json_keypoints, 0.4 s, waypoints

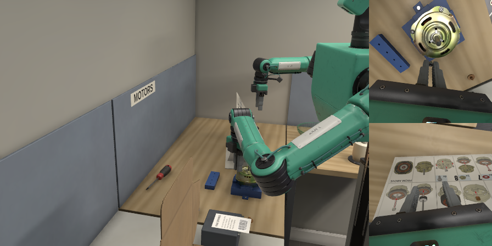R 266 -510 1072, 0 1 -100, 0 100 1, 50. L 436 -52 953, -1 0 -100, -49 87 0, 8. Base. Camera 660 1187 1563, -1 -95 -32, -100 1 0
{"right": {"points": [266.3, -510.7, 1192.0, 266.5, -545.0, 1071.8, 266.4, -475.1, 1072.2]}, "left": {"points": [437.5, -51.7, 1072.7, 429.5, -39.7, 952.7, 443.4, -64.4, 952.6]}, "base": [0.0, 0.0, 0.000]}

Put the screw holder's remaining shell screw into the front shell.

{"right": {"points": [266.6, -511.1, 1191.6, 266.8, -545.4, 1071.4, 266.6, -475.5, 1071.8]}, "left": {"points": [439.3, -51.7, 1069.6, 430.3, -40.3, 949.7, 443.4, -63.7, 949.5]}}
